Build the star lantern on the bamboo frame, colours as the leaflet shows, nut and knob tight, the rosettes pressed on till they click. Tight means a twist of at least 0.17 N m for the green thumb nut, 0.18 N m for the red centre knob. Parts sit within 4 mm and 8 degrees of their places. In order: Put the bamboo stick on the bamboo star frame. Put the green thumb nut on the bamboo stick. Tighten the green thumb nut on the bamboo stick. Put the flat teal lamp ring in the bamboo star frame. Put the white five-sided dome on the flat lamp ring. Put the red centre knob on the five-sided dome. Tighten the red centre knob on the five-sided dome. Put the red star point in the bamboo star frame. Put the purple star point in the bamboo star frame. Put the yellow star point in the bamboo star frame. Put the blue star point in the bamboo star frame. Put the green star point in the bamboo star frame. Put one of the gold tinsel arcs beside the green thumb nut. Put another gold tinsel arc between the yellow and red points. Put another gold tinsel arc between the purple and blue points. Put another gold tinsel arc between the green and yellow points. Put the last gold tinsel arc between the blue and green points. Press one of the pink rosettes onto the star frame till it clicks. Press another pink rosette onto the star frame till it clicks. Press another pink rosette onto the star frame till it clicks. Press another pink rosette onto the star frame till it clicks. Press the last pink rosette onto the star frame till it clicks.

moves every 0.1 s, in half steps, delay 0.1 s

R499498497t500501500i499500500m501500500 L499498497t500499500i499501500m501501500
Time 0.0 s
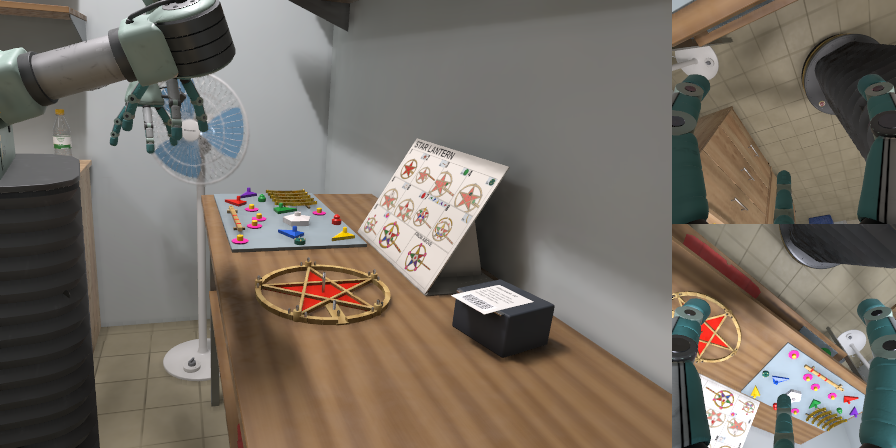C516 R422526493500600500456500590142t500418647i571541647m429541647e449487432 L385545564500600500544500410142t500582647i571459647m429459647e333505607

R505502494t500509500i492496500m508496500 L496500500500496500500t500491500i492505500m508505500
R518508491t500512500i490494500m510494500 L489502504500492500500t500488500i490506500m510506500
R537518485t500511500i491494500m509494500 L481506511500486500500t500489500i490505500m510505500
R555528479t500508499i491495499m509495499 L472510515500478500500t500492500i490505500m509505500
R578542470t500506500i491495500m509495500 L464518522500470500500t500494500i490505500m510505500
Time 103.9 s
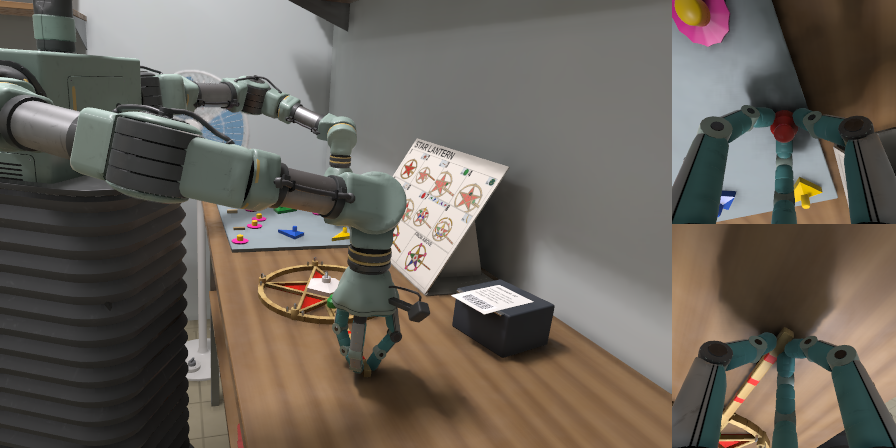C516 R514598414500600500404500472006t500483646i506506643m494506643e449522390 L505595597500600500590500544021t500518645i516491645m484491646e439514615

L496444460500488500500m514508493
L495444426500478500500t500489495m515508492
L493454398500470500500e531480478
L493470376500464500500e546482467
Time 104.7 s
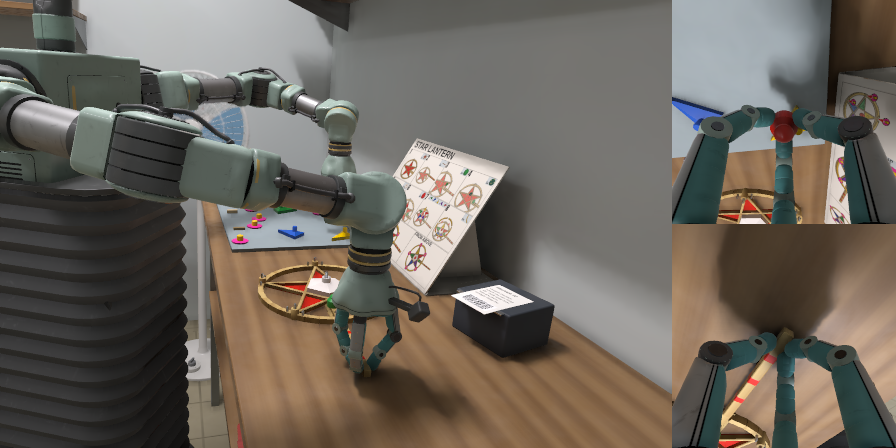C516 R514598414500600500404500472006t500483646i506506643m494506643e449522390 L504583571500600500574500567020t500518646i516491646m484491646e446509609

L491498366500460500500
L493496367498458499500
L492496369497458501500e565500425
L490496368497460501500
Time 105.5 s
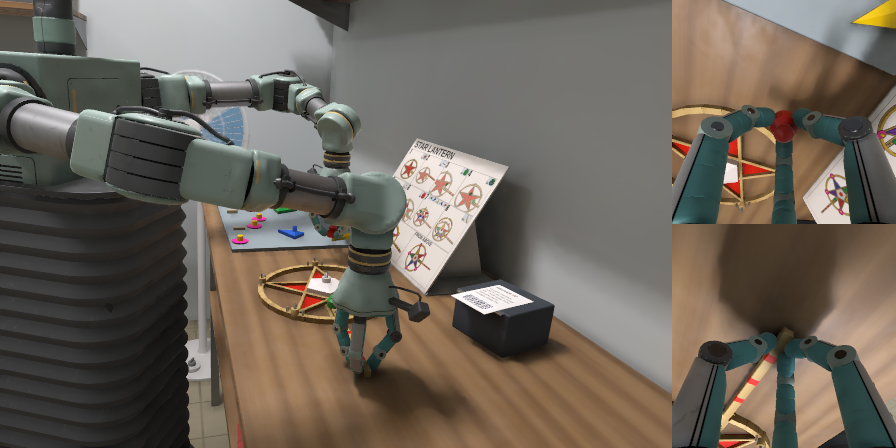C516 R514598414500600500404500472006t500483646i506506643m494506643e449522390 L502583526500600500536500593020t500518646i516491646m484491646e467510586

L493496367498460499500
L490498368498460499500
L491498370500460500500
L492498382500464500500
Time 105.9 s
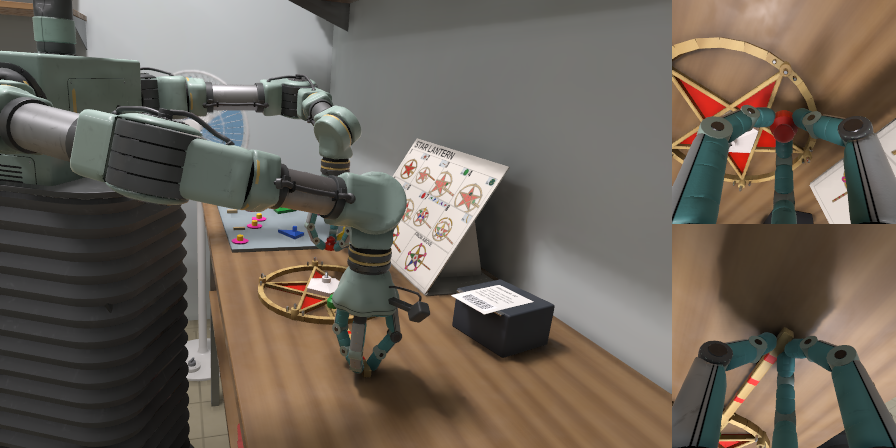C516 R514598414500600500404500472006t500483646i506506643m494506643e449522390 L501583503500600500513500599020t500518646i516491646m484491646e476512568

L494500401500470500500i485507492
L495500426498478499500
L495504448498484499500
L496502471498490499500
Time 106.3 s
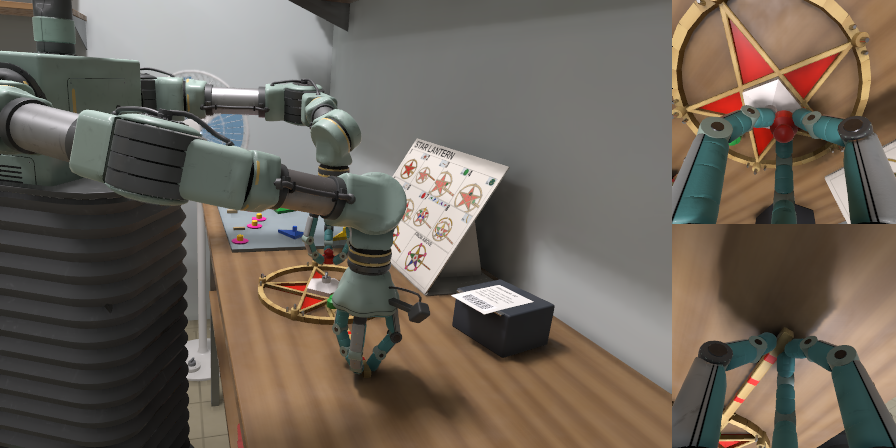C516 R514598414500600500404500471006t500483646i506506643m494506643e449522390 L500584485500600500494500600020t500518646i516491645m484491646e480514552

hold
hold
hold
hold
hold
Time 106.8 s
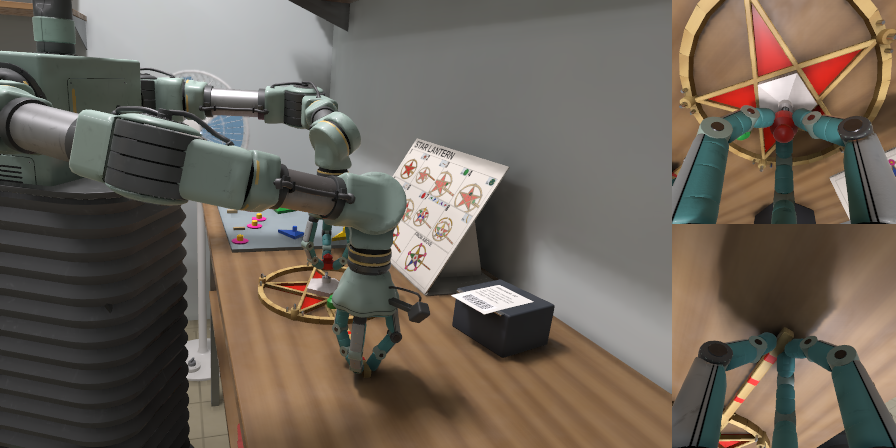C516 R514598414500600500404500472006t500483646i506506643m494506643e449522389 L500584481500600500489500599020t500518646i516491645m484491646e480515549

L496498503
L497498505
hold
hold
hold
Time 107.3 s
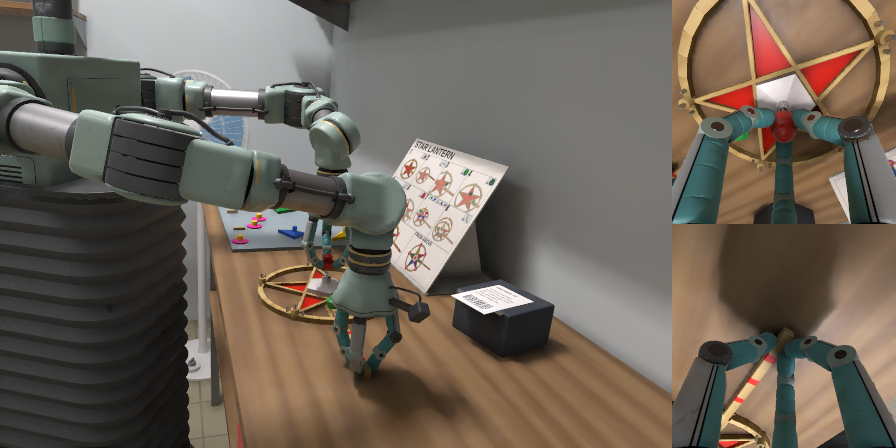C516 R514598414500600500404500472006t500483646i506506643m494506643e449522389 L500584482500600500489500599020t500518646i516491645m484491646e480515549

hold
L497500501
L496504500
L496508500
L496508500
L497510501
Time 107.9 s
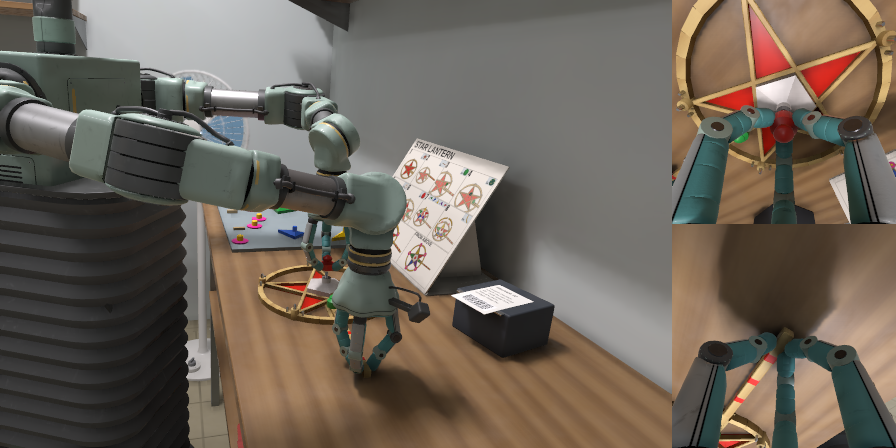C516 R514598414500600500404500472006t500483646i506506643m494506643e449522389 L500585482500600500489500599020t500518646i516491645m484491646e480516549

L497510501
L497510501
L497508501
L497508501
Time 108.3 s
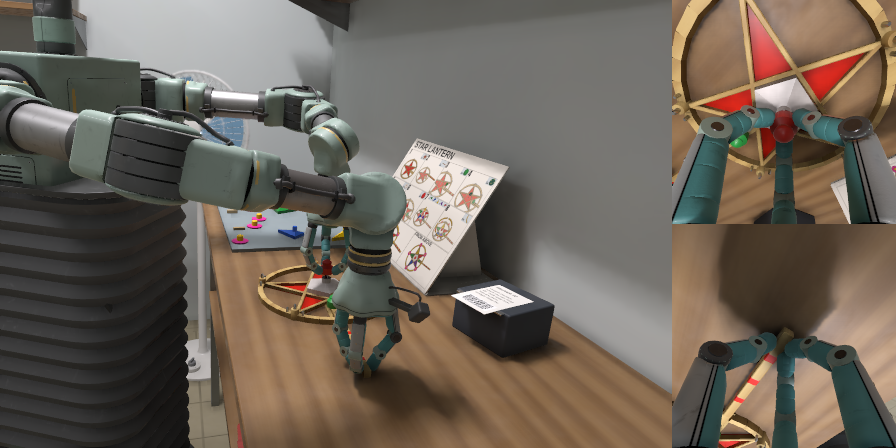C516 R514598414500600500404500472006t500483646i506506643m494506643e449522389 L500588482500600500489500599020t500518646i516491645m484491646e480517549

L497508501
L497508501
hold
hold
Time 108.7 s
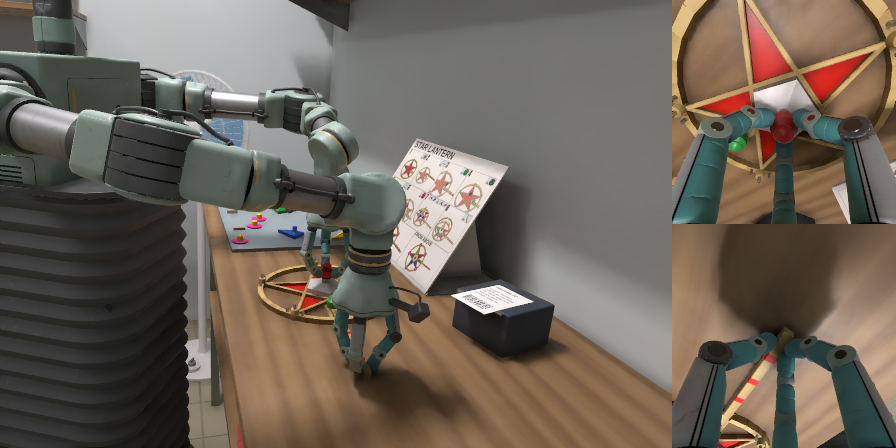C516 R514598414500600500404500472006t500483646i506506643m494506643e449522389 L500589482500600500489500599020t500518645i516491645m484491646e480519549

L499500502500544500500
L499500502501588498500
L499500502501624498500
L497500501501634498500
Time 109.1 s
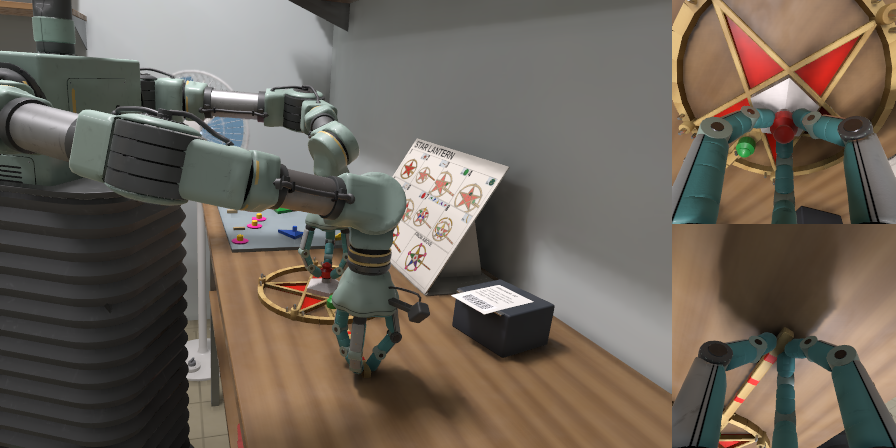C516 R514598414500600500404500472006t500483646i506506643m494506643e449522390 L500589482500600500518500598020t500518645i515491645m484491646e480518549

L497502501500636500500
L497500501500636500500
L497500501500636500500
L497500501501636498500i487508493
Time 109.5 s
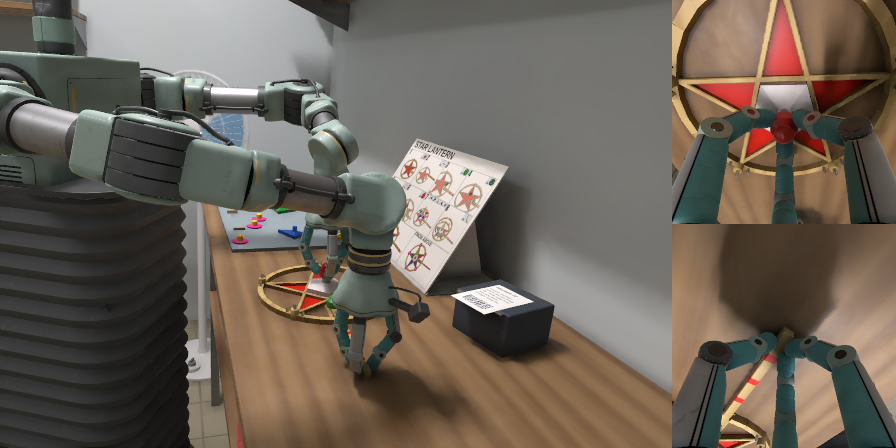C516 R514598414500600500404500472006t500483646i506506643m494506643e449522390 L500589482500600500582500557020t500518645i515491645m484491646e480513548

L497500501501636498500
L497500501501636498500
L497500501502636501500
L497500501502636501500
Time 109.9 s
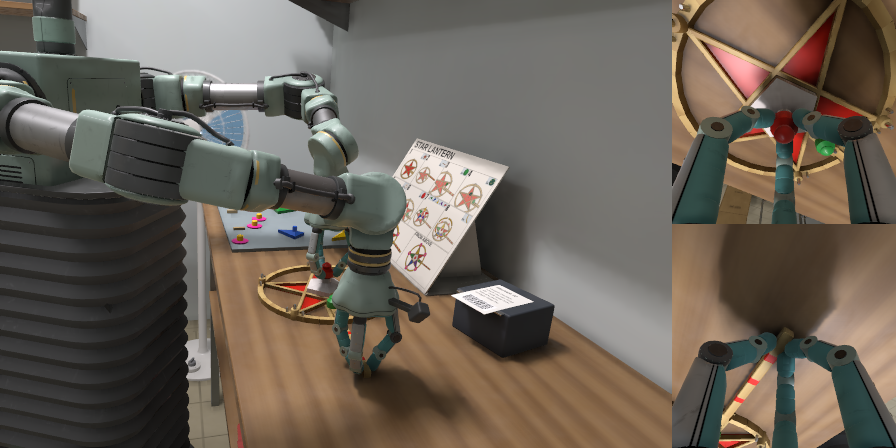C516 R514598414500600500404500472006t500483646i506506643m494506643e449522390 L500589482501600500598499482020t500518645i515491645m484491646e480510547

L497500501502636501500
L495500502500636500500
L495500502500636500500
L495500502500636500500
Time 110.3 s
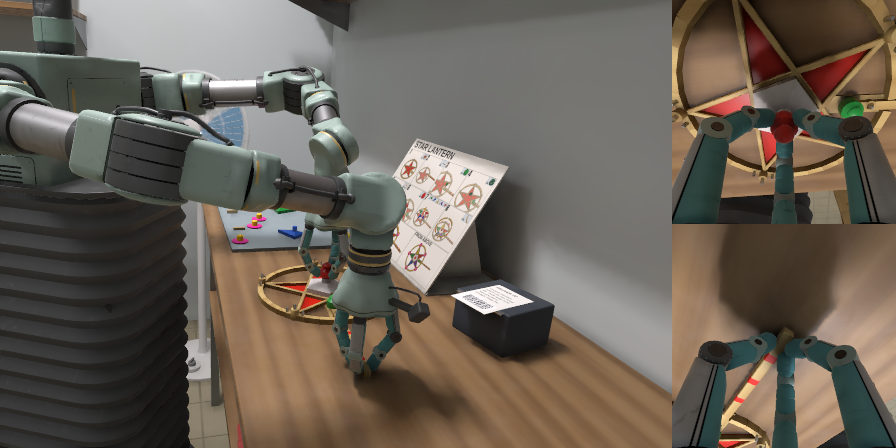C516 R514598414500600500404500472006t500483646i506506643m494506643e449522390 L500589482500600500556500417020t500518645i515491645m484491646e480507546

L496500503500636500500
L496500503500634500500
L496500503500634500500
L496500503500634500500
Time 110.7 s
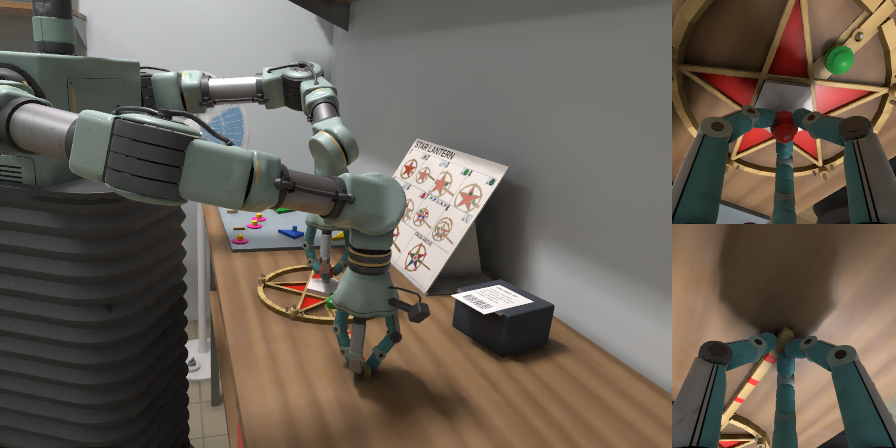C516 R514598414500600500404500472006t500483646i506506643m494506643e449522389 L500589482500600500481500402020t500518645i516491645m484491646e480504545

L496500503501636498500
L496500503501636498500
L496500503501636498500
L496500503502634501500
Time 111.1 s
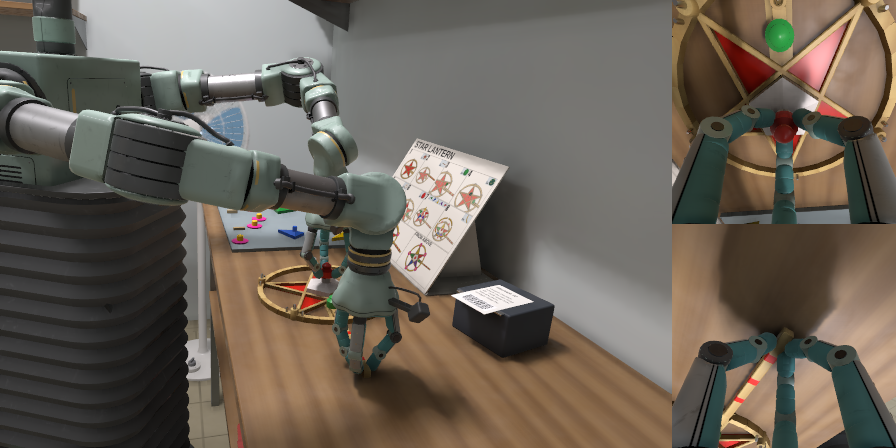C516 R514598414500600500404500471006t500483646i506506643m494506643e449522389 L500589482501600500417500445020t500518645i516491645m484491646e479502544

L498500504502634501500
L498500504502634501500
L498500504500636500500
L498500504500628500500
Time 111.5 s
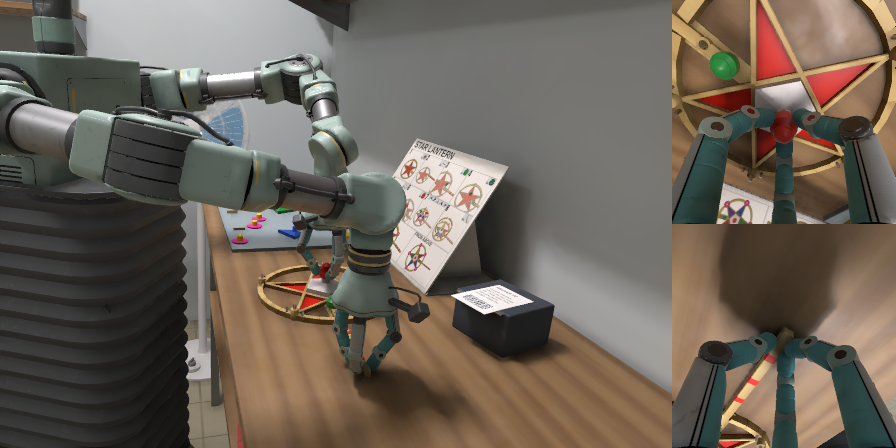C516 R514598414500600500404500471006t500483646i506506643m494506643e449522390 L500589482500600500402500520020t500518645i516491645m484491646e479500543

L498500504500592500500m516507492
hold
L499500502
hold
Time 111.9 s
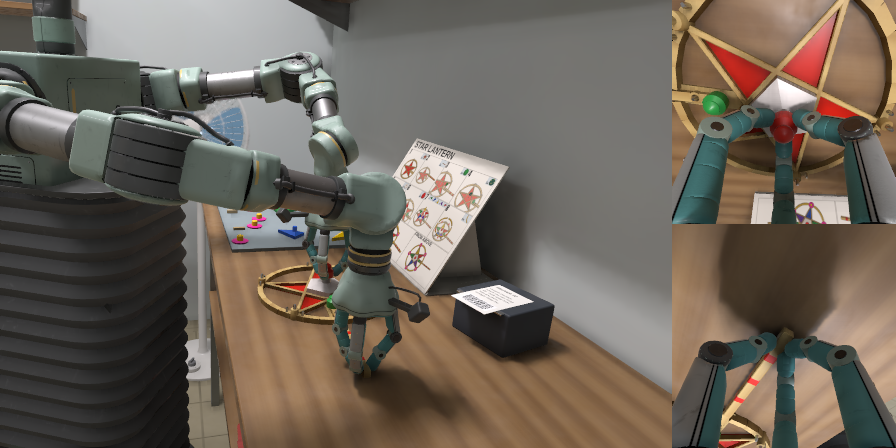C516 R514598414500600500404500471006t500483646i506506643m494506643e449522390 L500589482500600500424500565020t500518645i516491645m484491646e479499542

hold
Lt500492496i490506495m512506494
L499498502t500497499i496502499m504502499
Lt500501500i501500500m499500500
L499498502500492500500t500502500i502499500m498499500
L499498502500454500500t500503500i502498500m497498500
L499498502500412500500t500503500i502498500e503504495
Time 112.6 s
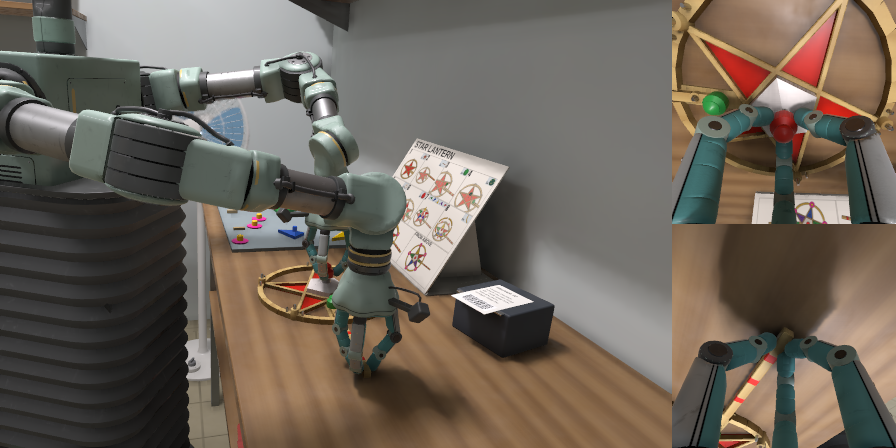C516 R514598414500600500404500472006t500483646i506506643m494506643e449522390 L500589482500600500423500563025t500520646i518490646m482490646e479499542

L500498500500378500500
L498496499501366498500m498499500
L497498501501362498500t500502500i502499500m498499500
L497498501498362499500t500502501i502499501
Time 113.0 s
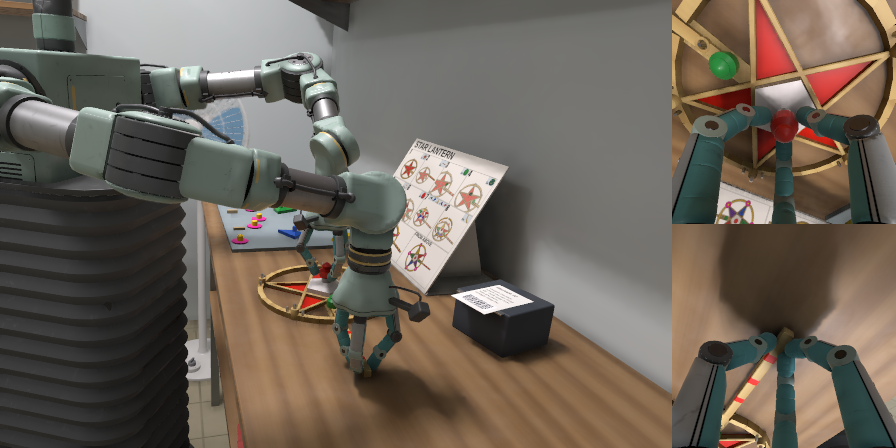C516 R514598414500600500404500472006t500483646i506506643m494506643e449522390 L500589482500600500400500501030t500522646i520488646m480488646e479500542

L497498501498362499500t500502501
L497496501498362499500
L497496501500362500500t500501500
L497498501500362500500
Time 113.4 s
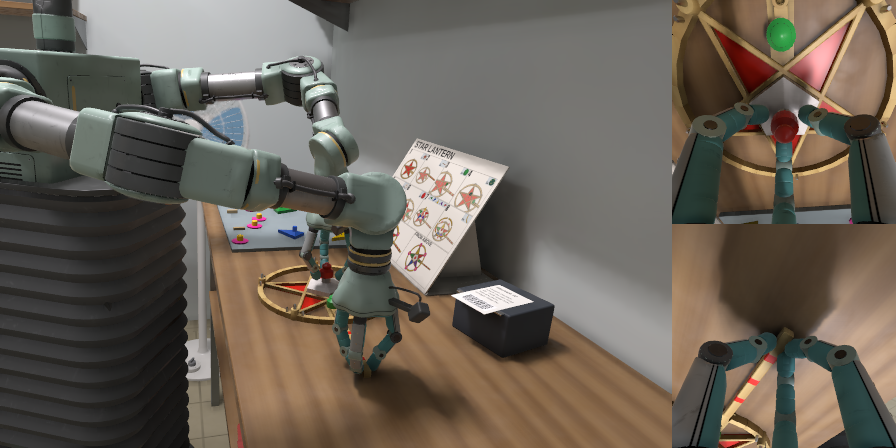C516 R514598414500600500404500472006t500483646i506506643m494506643e449522390 L500589482500600500430500428033t500525647i522487647m479488646e480501543

L497498501500362500500
L497498501500362500500
L499496502500362500500
L497498501498362499500
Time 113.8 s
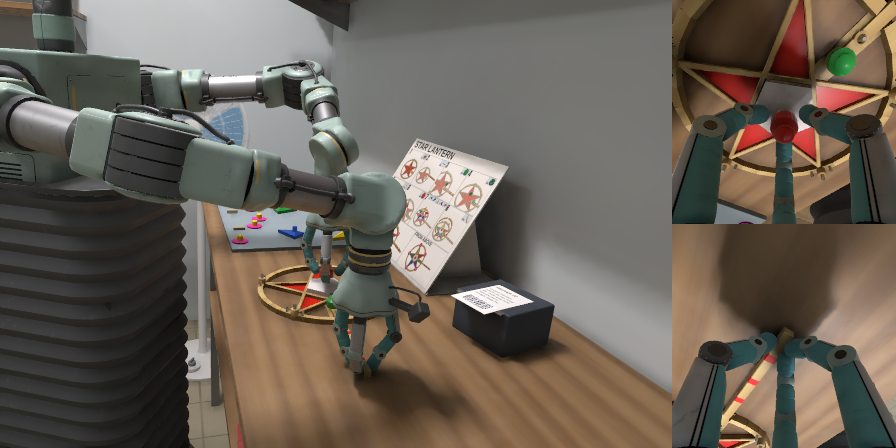C516 R514598414500600500404500472006t500483646i506506643m494506643e449522390 L500589482500600500503500400034t500525646i522487647m479488646e480504544

L497498501498362499500
L497498501500362500500
L497496501500362500500
L497498501500362500500
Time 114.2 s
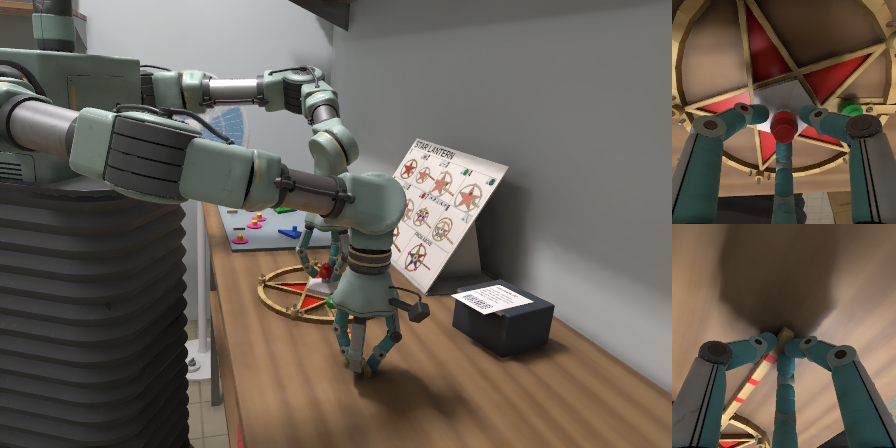C516 R514598414500600500404500472006t500483646i506506643m494506643e449522390 L500589482500600500575500433034t500525646i522487647m479488646e480506546

L497498501500362500500
L497498501500362500500
L497498501500362500500
L497498501500362500500m499499500
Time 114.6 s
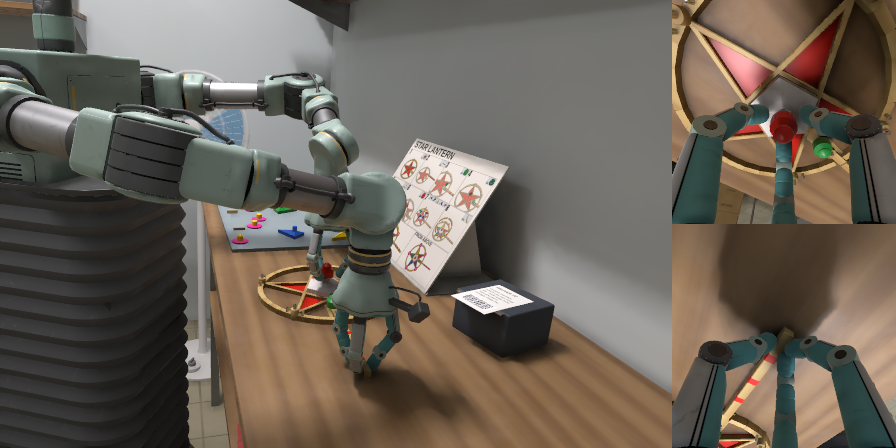C516 R514598414500600500404500472006t500483646i506506643m494506643e449522390 L500589482500600500600500508034t500525646i522487647m479488646e480510547

L497496501500362500500
L497496501498362499500e501518498
L499496502500362500500
L497498501500362500500
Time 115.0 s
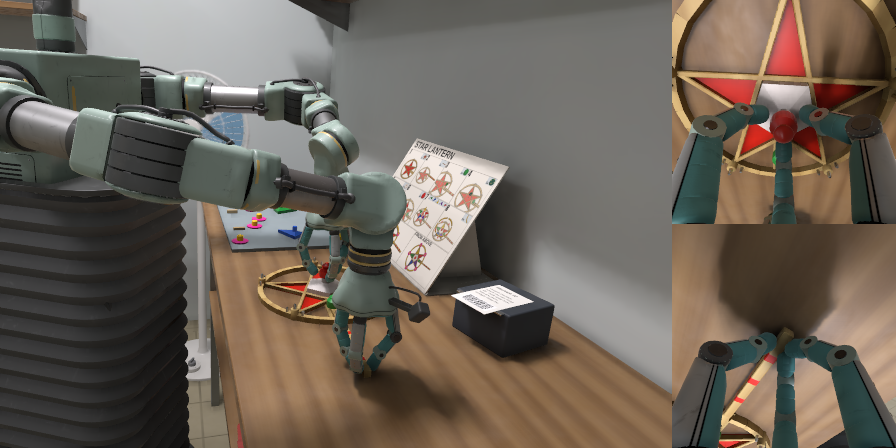C516 R514598414500600500404500472006t500483646i506506643m494506643e449522390 L500589482500600500563500577035t500525646i522487647m478487646e480513548

L497496501500362500500
L497498501500370500500
L497498501500406500500
hold
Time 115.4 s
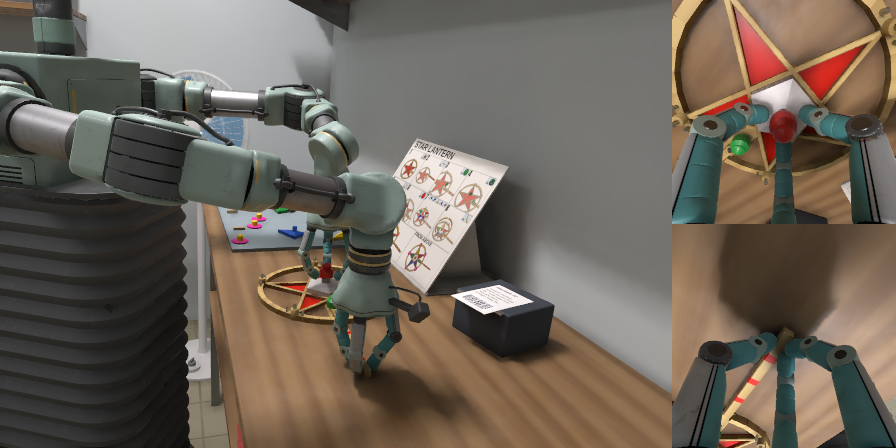C516 R514598414500600500404500472006t500483646i506506643m494506643e449522389 L500589482500600500490500599035t500525646i522487647m478487646e480516548

hold
hold
hold
L497500501t500495500i496503500m504502500
hold
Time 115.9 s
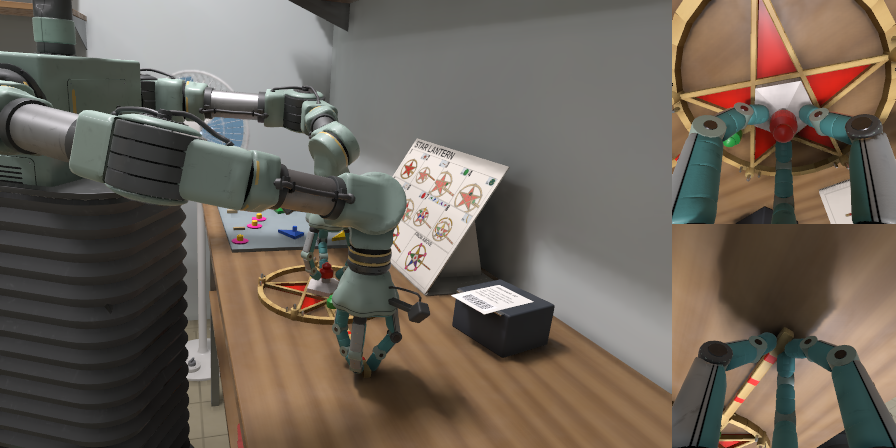C516 R514598414500600500404500472006t500483646i506506643m494506643e449522389 L500589482500600500477500597035t500525646i521487647m478487646e480518548

L497502501t500495500i495503500m504502500
L497500501498508499500t500497500m504502500
L497498501498544499500t500498499i496502498m502502499
L497498501500588500500t500494497i490505495m508505496
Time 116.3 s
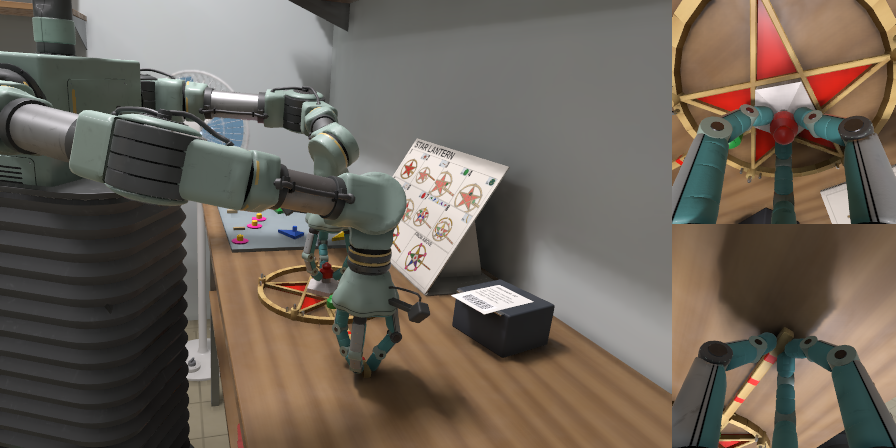C516 R514598414500600500404500472006t500483646i506506643m494506643e449522389 L500590482500600500479500598024t500520647i518490647m483489646e480518548

L499498502501622498500t500492496i489507494m510506495
L497498501501634498500m510505495
L497496501500638500500t500490495i488509493m513506493
L497496501500638500500t500488494i485511491m516508491
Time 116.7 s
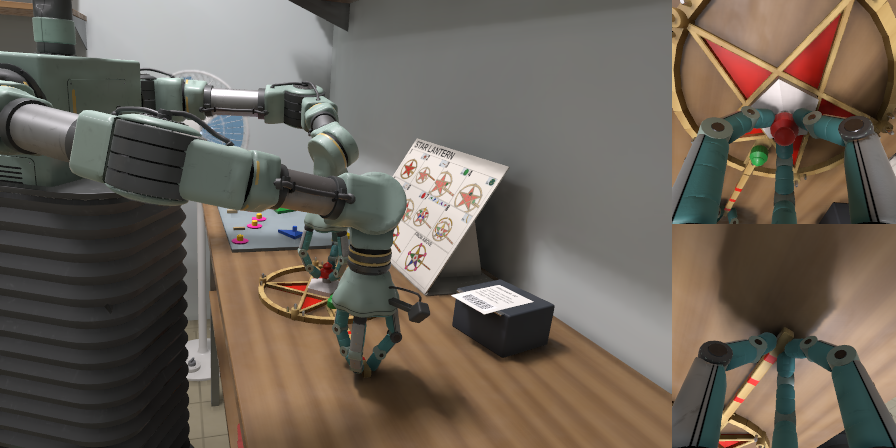C516 R514598414500600500404500472006t500483646i506506643m494506643e449522389 L500590482501600500545500590021t500518646i515490646m483491645e480515548

L498496499500638500500t500486493i483512489m518509489
L498496499501638498500t500486493m519509489
L498496499501638498500t500485493i482512489
L497494501501638498500m519509489
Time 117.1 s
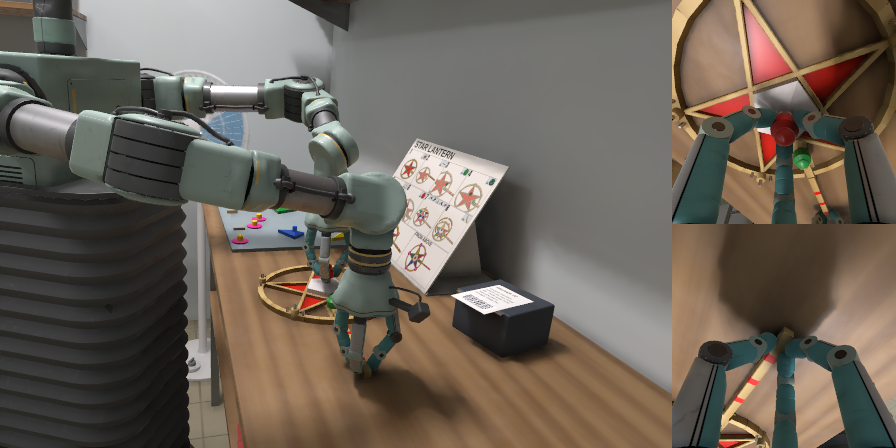C516 R514598413500600500404500472006t500483646i506506643m494506643e449522389 L500590482500600500595500530020t500518645i515492645m484491645e480511547

L497496501500638500500
L497496501500638500500
L497496501500638500500
Ri494490495 L497496501500638500500
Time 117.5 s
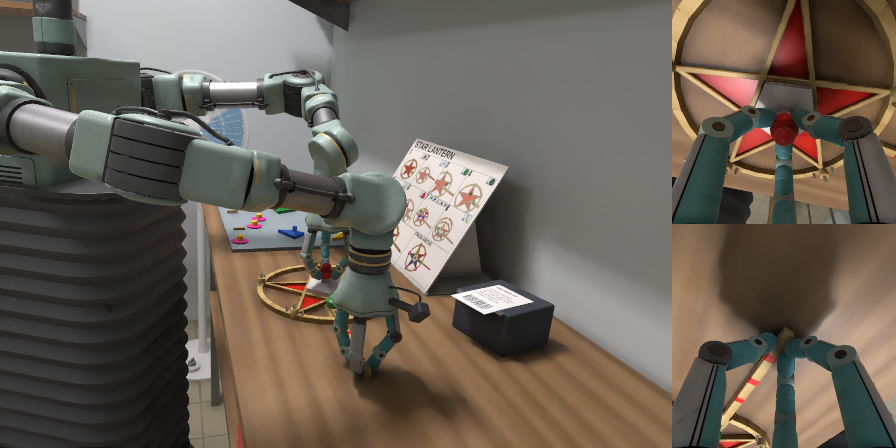C516 R514598413500600500404500472006t500483646i506506643m494506643e449522389 L500590482500600500588500452020t500518645i515492645m484491645e480508546

L497496501500638500500
L497496501500638500500
L497496501501638498500t500486493i483511490m518509490
L497496501501638498500
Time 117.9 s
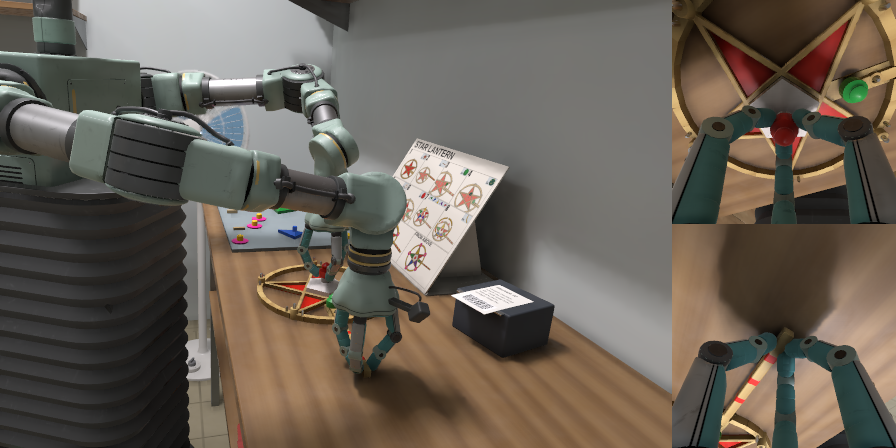C516 R514598414500600500404500471006t500483646i506506644m494506643e449522389 L500590482500600500526500403020t500518645i515492645m484491645e480505545

L497496501501640498500
L499496502500638500500
L499496502500638500500
L497498501500638500500
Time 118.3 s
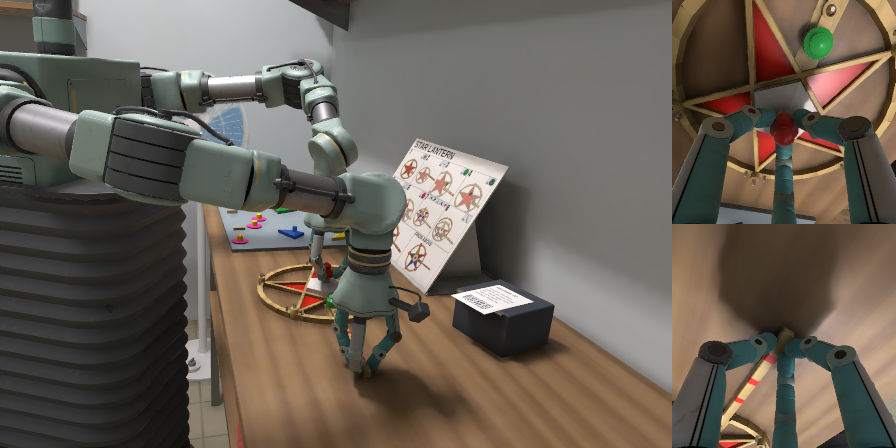C516 R514598414500600500404500471006t500483646i506506644m494506643e449522389 L500590482500600500448500415020t500518645i515492645m484491645e480503544

L497496501500638500500
L497496501500638500500
L497496501501638498500
L497496501501638498500
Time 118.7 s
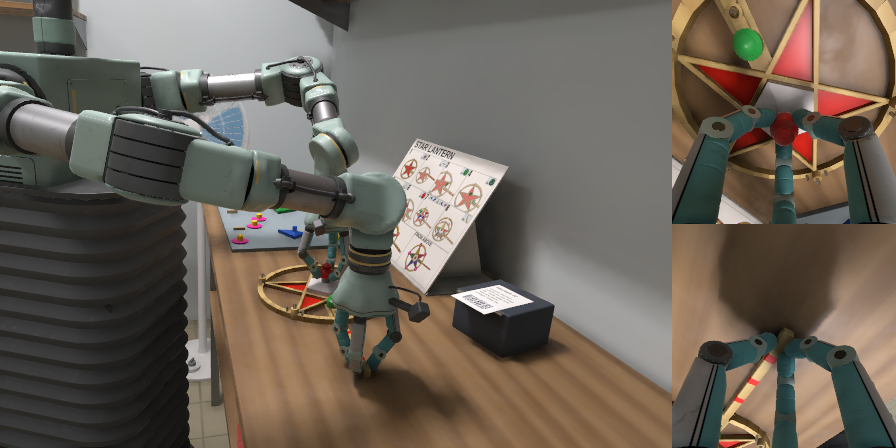C516 R514598414500600500404500471006t500483646i506506644m494506643e449522389 L500590482500600500402500479020t500518645i515492645m484491645e479501543

L497496501501640498500
L497496501502632501500
L497496501500594500500
L497496501500550500500
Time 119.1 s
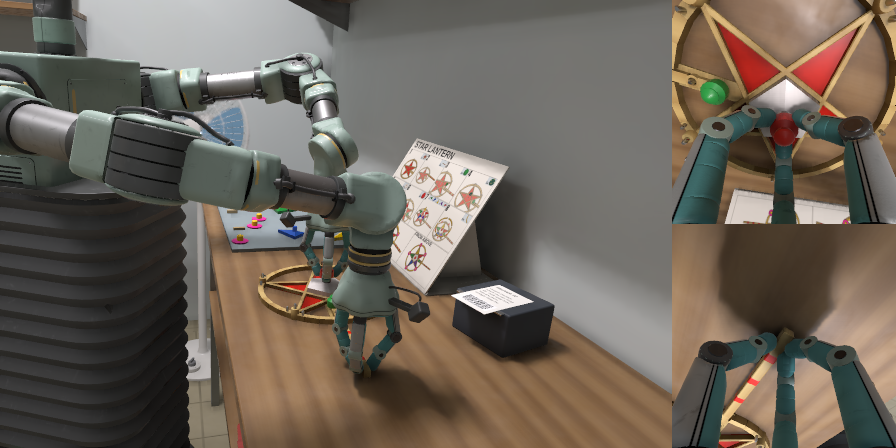C516 R514598414500600500404500471006t500483646i506506644m494506643e449522389 L500590482500600500416500555020t500518645i515492645m484491645e479500542

Lt500489495i486508492m514508492
Lt500491496i489507494m511506494
hold
Lt500493497i491505496m509505496
Lt500498499i497502499m503502499
L497494501t500501500i501500500m499500500
Lt500502500i502499500m499499500
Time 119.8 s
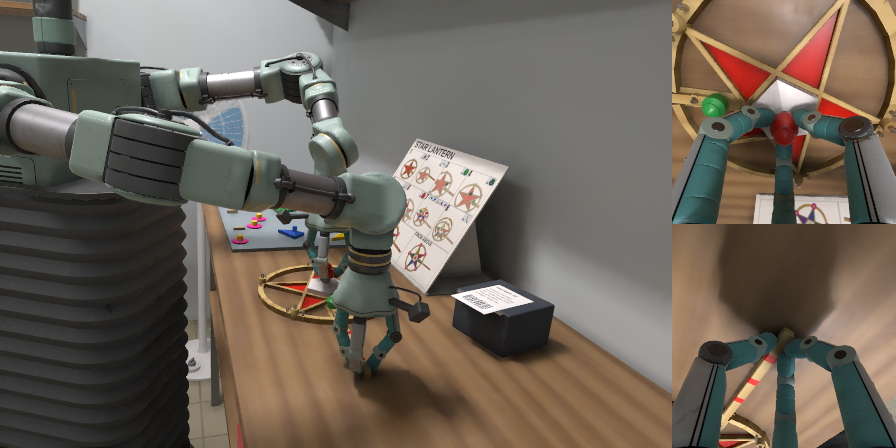C516 R514598414500600500404500472006t500483646i506506644m494506643e449522389 L500590482500600500424500565022t500519646i516491646m483490646e479500542

L497494501500492500500t500503500i503499500m498498500
L499496502500454500500
L499496502500410500500
L496498503500376500500t500502500i502498500m499500500
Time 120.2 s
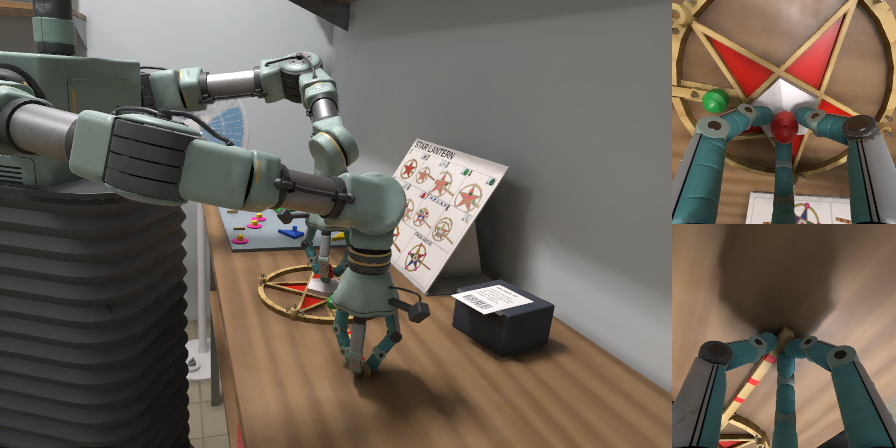C516 R514598414500600500404500472006t500483646i506506644m494506643e449522389 L500590482500600500416500555028t500522646i519489646m481489646e479499542

L496498503500364500500t500503500i502498500m498499500
Rt500514493i494489493 L496498503500362500500t500503501i502498500m498499501
L497498501500362500500i502499500m498499501
L497498501500360500500
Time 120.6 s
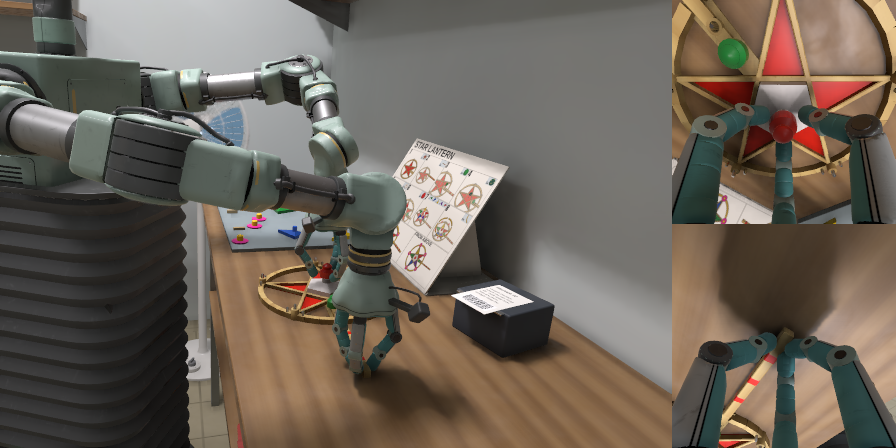C516 R514598414500600500404500472006t500483646i506506643m494506643e449522389 L500590482500600500402500480033t500525646i521488646m479488646e479501543

L498498499498360499500e502508496
L497498501498360499500
L497496501498362499500
L497496501500362500500
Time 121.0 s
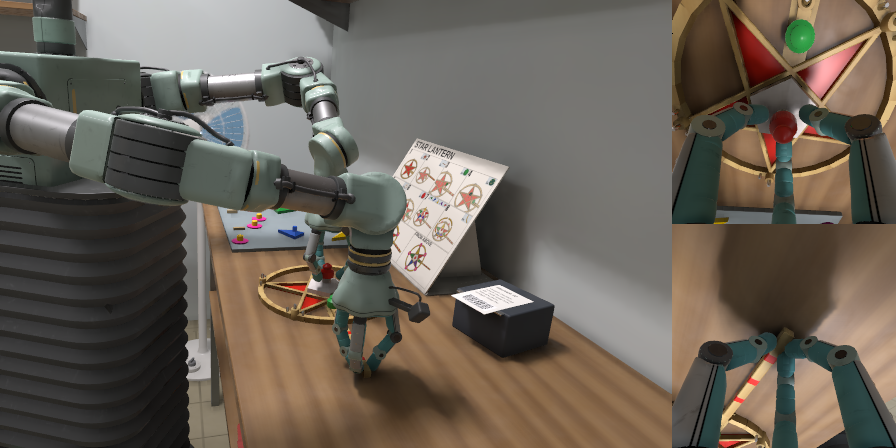C516 R514598414500600500404500472006t500483646i506506643m494506643e449522389 L500590482500600500447500415034t500525647i522487646m479487647e479502543

L497498501500360500500
L499498502500360500500
L497498501500360500500
L497496501500360500500
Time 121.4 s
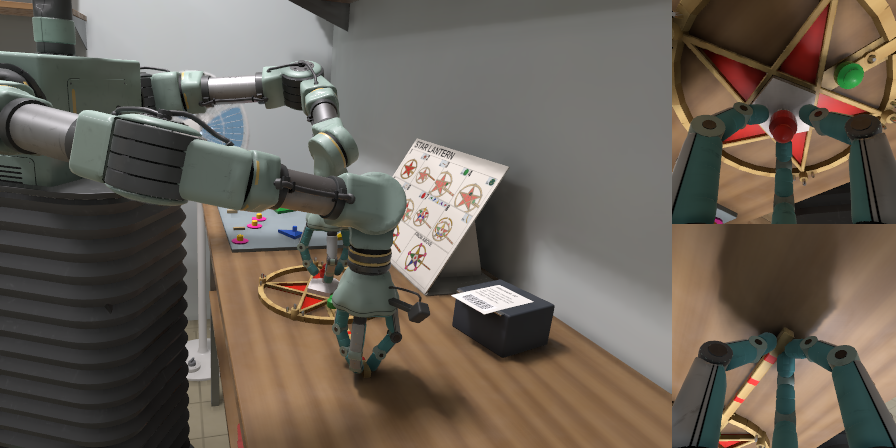C516 R514598414500600500404500472006t500483646i506506643m494506643e449522389 L500590482500600500526500403034t500525647i522487646m479487647e480504544

L497496501500360500500
L497498501498360499500
L497498501498362499500
L497498501500362500500
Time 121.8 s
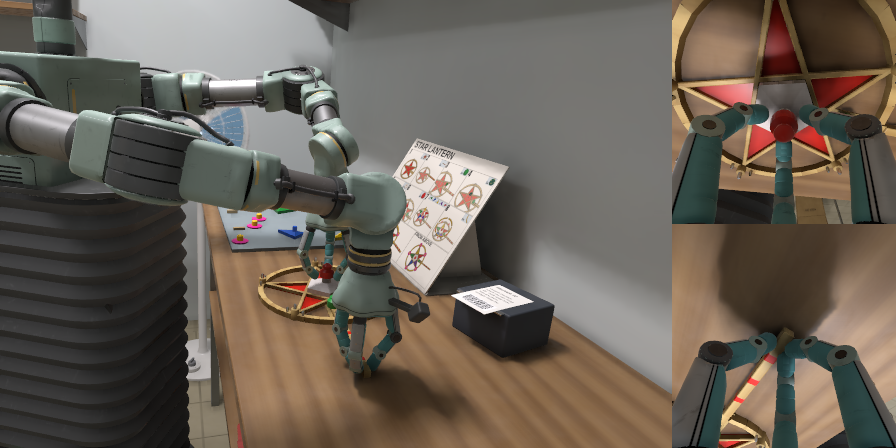C516 R514598414500600500404500472006t500483646i506506643m494506643e449522389 L500590482500600500588500453034t500525647i522487646m479487647e480506545

L497498501500362500500
L497498501500360500500
L499498502500360500500
L499498502500360500500
